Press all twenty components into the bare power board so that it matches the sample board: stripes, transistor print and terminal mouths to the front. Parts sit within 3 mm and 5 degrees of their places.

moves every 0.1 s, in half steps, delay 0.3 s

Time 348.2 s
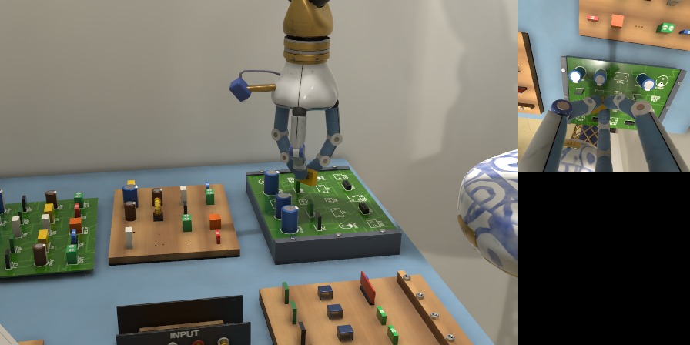C522 R518590472500600497534503594006t500488645i508504644m490507645e576474454

R513522502499518498500e489508492
Rt500516491i486492491m519484485
R501502502500500500500t500513493i490495494m514486488
R500500500
hold
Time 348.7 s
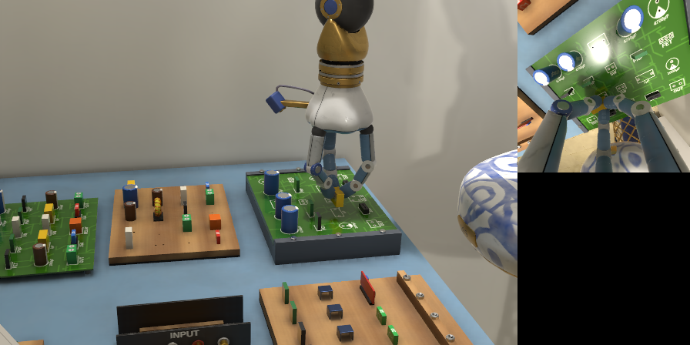C522 R528597474500600496576502565006t500488645i507504644m490506645e576475450

hold
hold
hold
hold
hold
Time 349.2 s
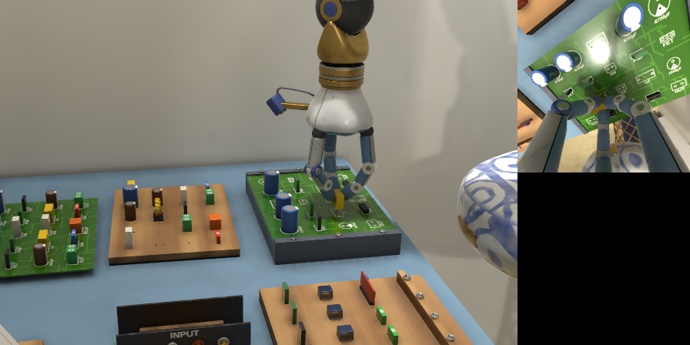C522 R528598474501600496577502564006t500488645i507504644m489506645e576475450

R500500500500498500500
R500502500497496499500
R500502500497496499500i491494495
R501504502
R500506500
R500508500
R500508500
R500510500t499515492i490494494m516485488
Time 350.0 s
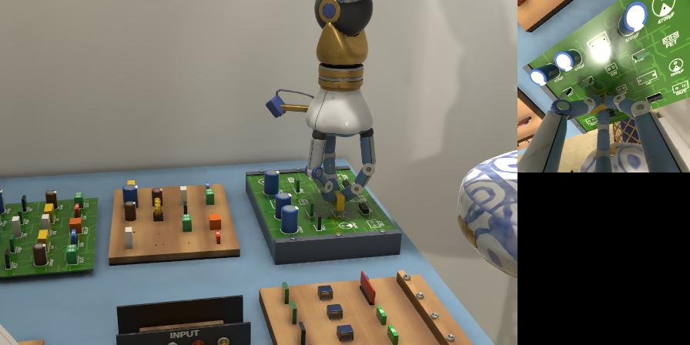C522 R528599474501600495575503566006t500488645i508504645m489506645e575475451

Rt499517491i487492492m518484486
Rt499518489i486491491m521483484
Rt499519488i485491489m522483482
Rt499519488i485491490
Rt499519488
